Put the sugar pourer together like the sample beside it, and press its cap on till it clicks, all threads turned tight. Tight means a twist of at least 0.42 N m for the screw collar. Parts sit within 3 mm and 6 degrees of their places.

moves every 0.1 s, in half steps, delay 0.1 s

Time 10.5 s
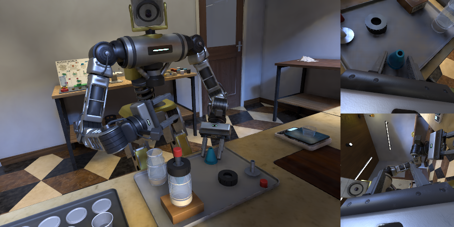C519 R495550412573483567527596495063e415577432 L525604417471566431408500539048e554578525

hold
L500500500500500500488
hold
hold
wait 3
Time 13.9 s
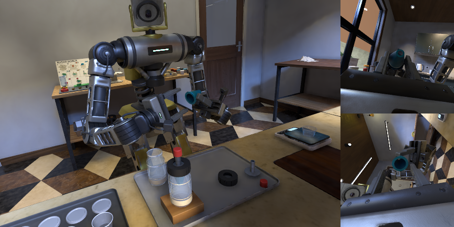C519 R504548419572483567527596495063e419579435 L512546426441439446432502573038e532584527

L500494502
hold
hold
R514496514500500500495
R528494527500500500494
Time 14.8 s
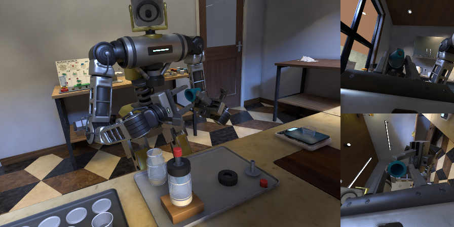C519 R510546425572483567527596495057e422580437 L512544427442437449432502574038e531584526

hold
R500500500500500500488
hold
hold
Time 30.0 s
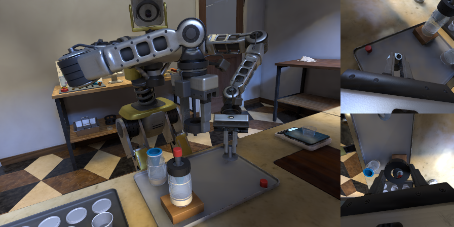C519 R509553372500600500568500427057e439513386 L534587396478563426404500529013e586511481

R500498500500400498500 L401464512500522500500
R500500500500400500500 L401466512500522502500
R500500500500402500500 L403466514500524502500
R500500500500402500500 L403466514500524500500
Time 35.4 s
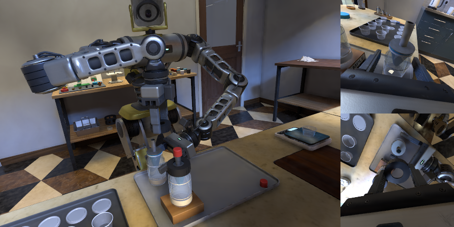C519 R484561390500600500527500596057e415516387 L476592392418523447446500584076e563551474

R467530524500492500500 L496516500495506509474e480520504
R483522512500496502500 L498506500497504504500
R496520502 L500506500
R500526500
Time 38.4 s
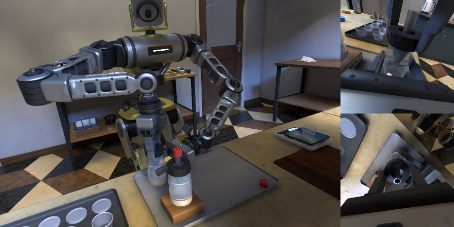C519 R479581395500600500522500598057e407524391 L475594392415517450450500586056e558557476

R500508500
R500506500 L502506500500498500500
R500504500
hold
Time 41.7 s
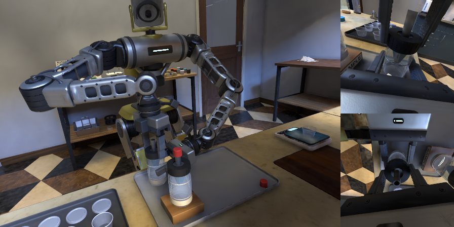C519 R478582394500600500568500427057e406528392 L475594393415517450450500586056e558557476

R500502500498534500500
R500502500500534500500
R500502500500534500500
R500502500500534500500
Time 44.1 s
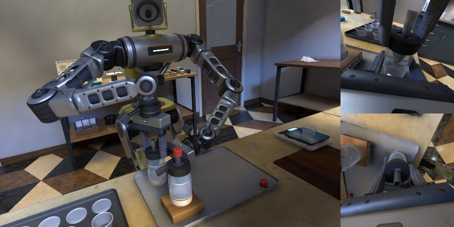C519 R479583395500600500425500566057e407538395 L475594393415517450450500586056e558557476

R500502500502572502500
R500502500500542500500
hold
R500502500502502500500
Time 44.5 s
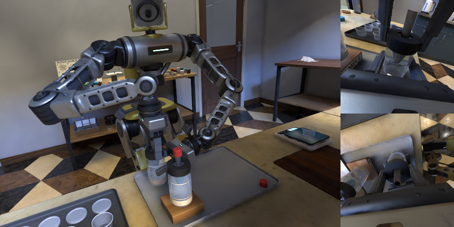C519 R479583395500600500460500592057e408539396 L475594393415517450450500586056e558557476

hold
hold
R500502500500500500514
hold
hold
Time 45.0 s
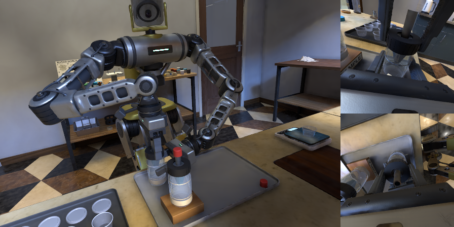C519 R479583395500600500461500592058e408539396 L475594393415517450450500586056e558557476

R500500500502498500500
R500500500502494500500
R500500500500472500500
R500500500500444500500
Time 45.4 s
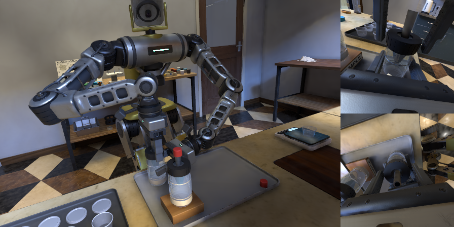C519 R479583395500600501459499591071e407539396 L475594393415517450449500586056e558557476

R500500500500418500500
R500500500500402500500
R500500500500396500500
R500500500500394500500
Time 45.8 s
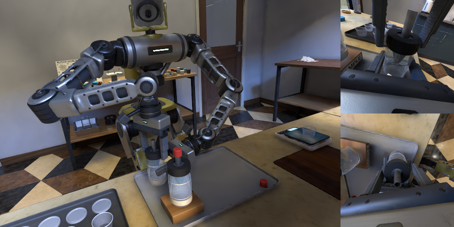C519 R479583395499600500417499556071e407538395 L475594393415517450449500586056e558557476

R500500500500394500500
R500500500500394500500
R498500500500396500500
R500500498502396500500
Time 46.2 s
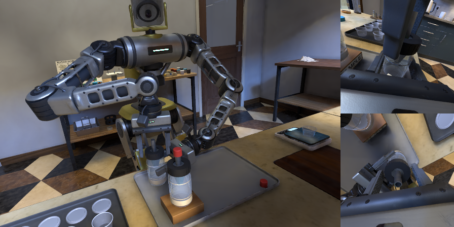C519 R479583395499600500402499480071e407535394 L475594393415517450449500586056e558557476

R500500498502394500500
R500500500500394500500
R500498502500394500500
R500500500500394500500
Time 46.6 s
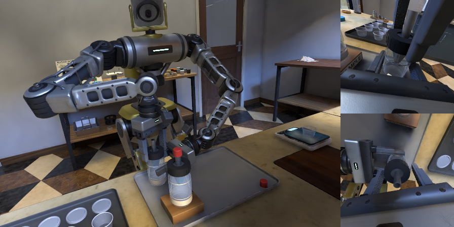C519 R478583394499600500445499417071e407533394 L475594393415517450449500586056e558557476

R500500500500396500500
R500500500500396500500e497482494
R500500500502394500500
R500500498502394500500
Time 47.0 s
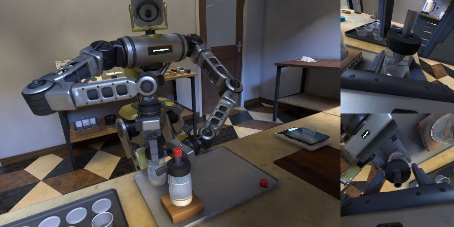C519 R478583395499600499520499402071e407530393 L475594393415517450449500586056e558557476

R500500500500394500500
R500500500500394500500
R500500500500396500500
R500500500500398500500
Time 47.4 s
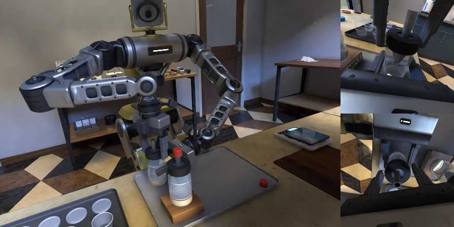C519 R478583395500600499584500446071e406528392 L475594393415517450449500586056e558557476

R500500500500410500500
R500500500502428500500
R502500500500458500500
hold
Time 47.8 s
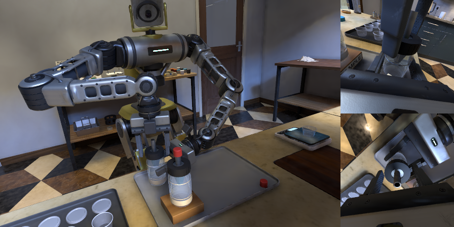C519 R478583395500600500600500509071e406527392 L475594393415517450449500586056e558557476

R500500500
R500500500500500500460
R500500500500500500460
R500500500500502500460
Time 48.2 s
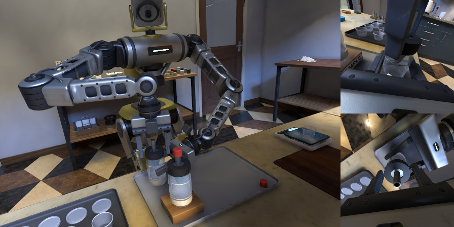C519 R479583395500600499599500515069e406527392 L475594393415517450449500586056e558557476

R500500500500502500490
R500500500500500500490
R500500500500500500490
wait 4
R500500500500528500500
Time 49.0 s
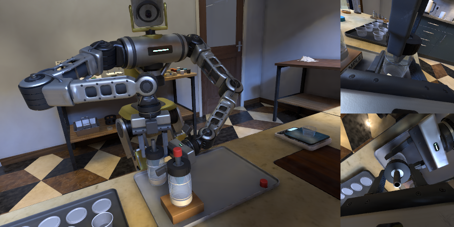C519 R478583395500600499599500515057e406527392 L475594393415517450449500586056e558557476

R500500500500560500500
R500500500500584500500
R500500500500598500500
R500500500500604500500
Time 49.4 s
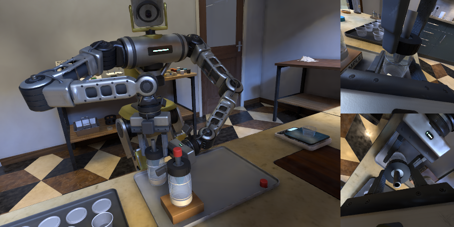C519 R479583395500600499597500477057e407528392 L475594393415517450450500586056e558557476

R500500500500604500500
R500500500500606500500e500500500
R500500500500606500500
R498500500500606500500
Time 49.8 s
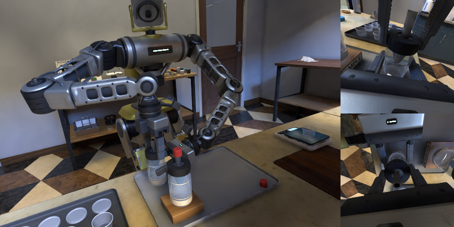C519 R479583395500600499553500415057e407530392 L475594393415517450450500586056e558557476

R498500500500606500500
R500500500500606500500
R500500500500606500500
R500500500500606500500
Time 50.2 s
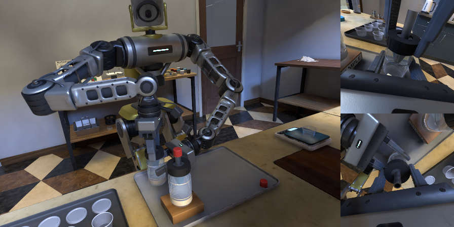C519 R478583394499600500477500403057e407532393 L475594393415517450450500586056e558557476

R500500500500606500500
R500500502500606500500
R500500502498606500500
R500500502500606500500
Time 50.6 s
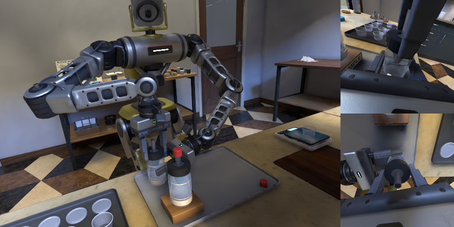C519 R478583394499600500415499448057e407534394 L475594393415517450450500586056e558557476

R500500500500602500500
R500500500500590500500
R500500502500574500500
R500500502500556500500
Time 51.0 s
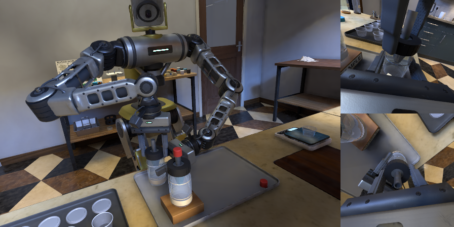C519 R478584394499600500402499519057e407537395 L475594393415517450450500586056e558557476

R500500502500540500500
R500500500500530500500
R500500500500526500500
R500500500500524500500
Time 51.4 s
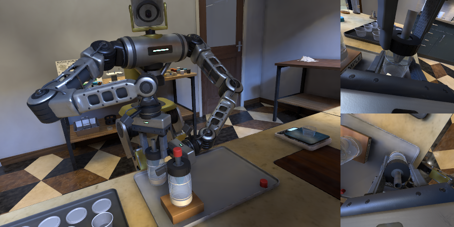C519 R478584395500600500413500549057e407538395 L475594393414517451451500587056e558557476

R500500500500524500500
R500500500500524500500e502496498
R500500500500524500500
R500500498500520500500
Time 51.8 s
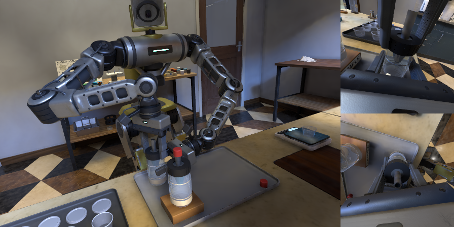C519 R478584395500600500420500561057e407538395 L475594393413517453452500588056e558556475

R500500498500516502500
R500500498500514502500
R500500500500500500500 L500500500500500500500
hold
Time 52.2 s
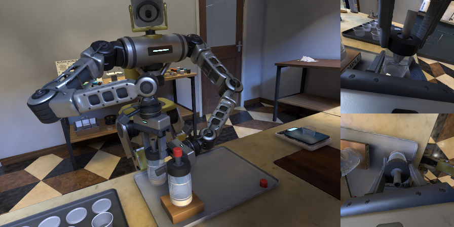C519 R479584395500600500425499566057e407538395 L475594393413517453452499588057e558556475

hold
hold
hold
R500500500500498500516 L500500500500500500519
hold
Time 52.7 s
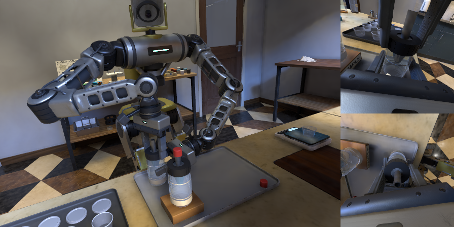C519 R479584395500600500425500566056e407538395 L475594393414517453452500588056e558556475

hold
hold
hold
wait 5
R500478498492500499500 L521498507504490500500
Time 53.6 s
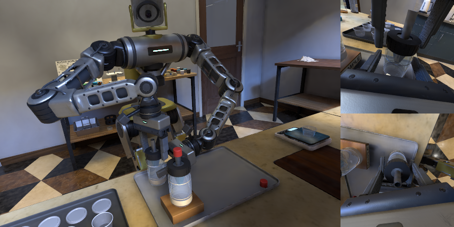C519 R479584395500600500424500565072e407538395 L475594393414517453452500588075e558556475

R499454494482500498500 L544494515508480497497
R497440488471500496500 L563492522509472495500
R489438477467500496500 L571490523511466495490
R477448461467500496500 L577492521514464496500
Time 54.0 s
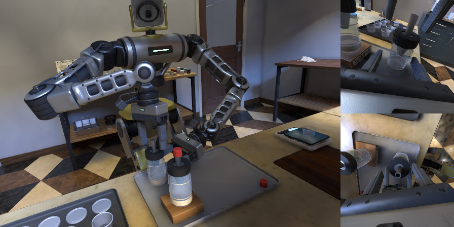C519 R478574393502599484424512564072e407535394 L485593396423522440438496579063e566555482

R465460444467500496500 L581494518514464496489
R455468433465500496500 L583496516511464495500
R453472429465500496500 L582496514511464495492
R451472430465500496500 L582496510514464496500
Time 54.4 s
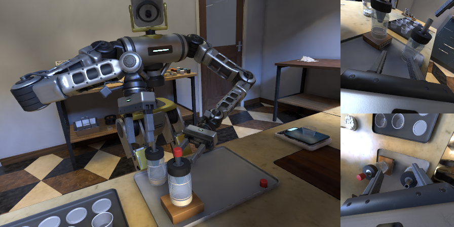C519 R470565380506591460425530559072e398529396 L503591401443531424419492558043e578552493

R451472430467500494500 L581494504513464494494
R453474431467500496500 L580496496511464495500e519486524
R456476437469500496500 L579496488511464495497e514488516
R463480450475500497500 L578496480513464494500e510484501
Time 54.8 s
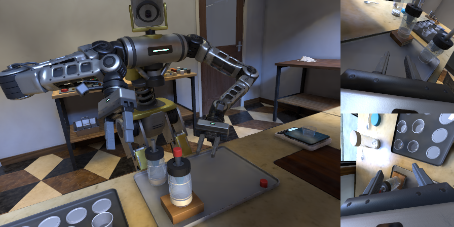C519 R460559365509579439426546549072e385522403 L520590401466541415406491533034e584548500

R473484461482500498500 L577494472513464494500
R485492478490500499500 L576496464513464494500
L575496458511464495500
L573494457511464495500
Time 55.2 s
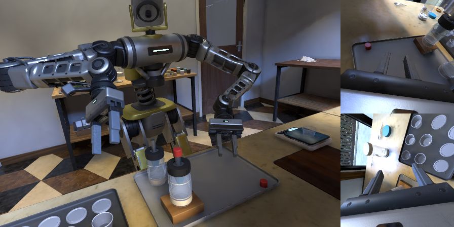C519 R455556358510571430427553543072e379517408 L537589395491550414400493506034e585544499

L571496457513464494500
L565500460513466494500
L558506466511468495500
L536518481510472497500
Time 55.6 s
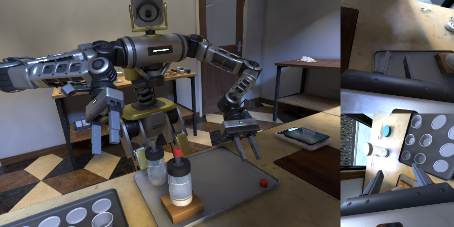C519 R455556358510571430427553543072e379517408 L553589386515558420402497480034e583541490

L515526494506478497500
L504522501504488498500
hold
hold
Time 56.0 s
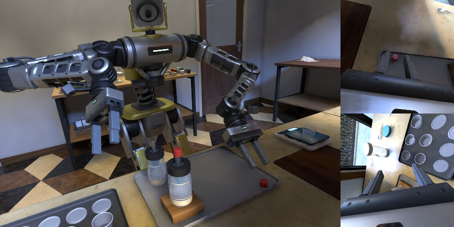C519 R455556358510571430427553544072e379517408 L556593385527561425406500467034e579543486

hold
L503518490500500500497
L507536479500500500495
L507540479
L506534483
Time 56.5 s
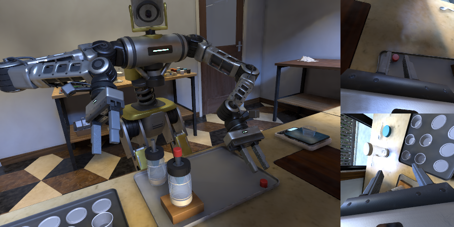C519 R455556358510571430427553544072e379517408 L557597383526561425406500467029e577545484

L504528487
L503524492
L503514496
hold
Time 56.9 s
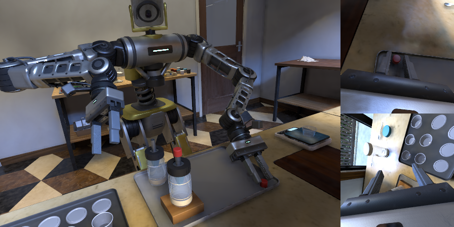C519 R455556358510571430427553544072e379517408 L558603380526561425406500467029e574547482

hold
L498498500500500500470
hold
hold
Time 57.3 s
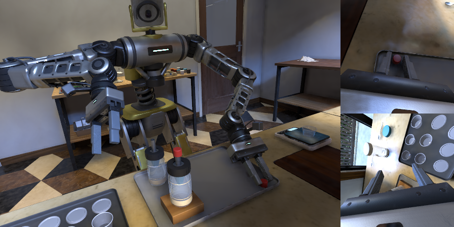C519 R455556358510571430427553544072e379517408 L558604380526561425406500467020e574548482

hold
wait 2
L496472500500506500500
L484446502500512500500
L455442512500514502500
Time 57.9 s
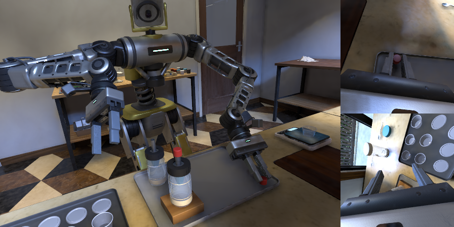C519 R455556358510571430427553544072e379517408 L557600380524561424405500470020e575546482

L424452522500516502500
L408458526500516500500
L405460526500516500500
L403462526500516500500
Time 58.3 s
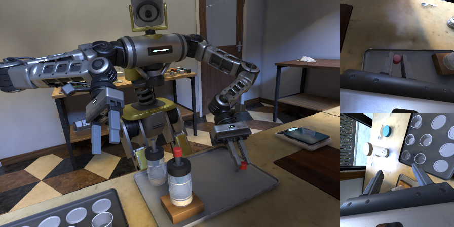C519 R455556358510571430427553544072e379517408 L541589384515561422402500481020e577542482

L405462526500516500500
L405462526500516500500
L405460526500516500500
L403460526500516500500
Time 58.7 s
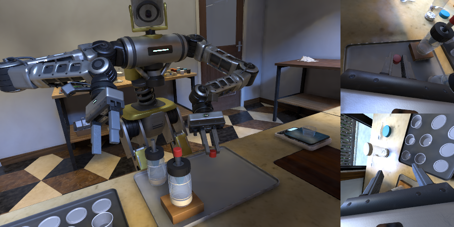C519 R455556358510571430427553544072e379517408 L520581390505561421400500493020e574541478

L403460526500516500500
L405462526500518500500
L405462526500518500500
L408462526500516500500
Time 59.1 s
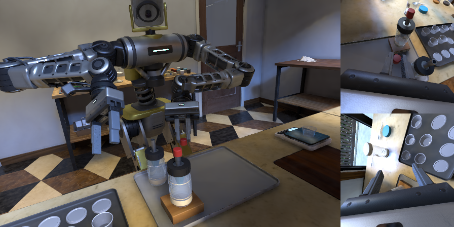C519 R455556358510571430427553544072e379517408 L499572395496561421400500506020e568540470

L414464525500514500500
L430472521500512500500
L447478515500510500500
L471488508
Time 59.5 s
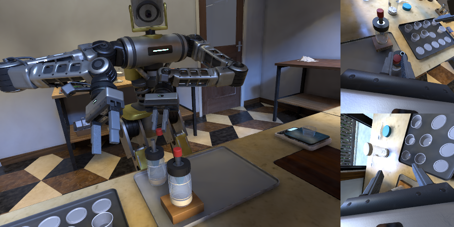C519 R455556358510571430427553544072e379517408 L482565400488561422401500515020e559538463

hold
hold
L502500500
L500500496
L498500482
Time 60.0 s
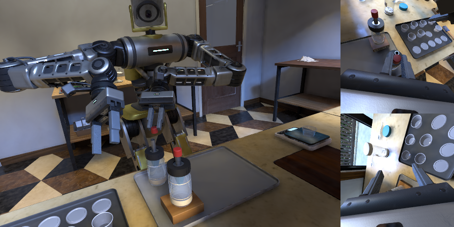C519 R455556358510571430427553544072e379517408 L479564400487561422401500517020e556537461

L494500467
L494504467
L495508476
L499508490
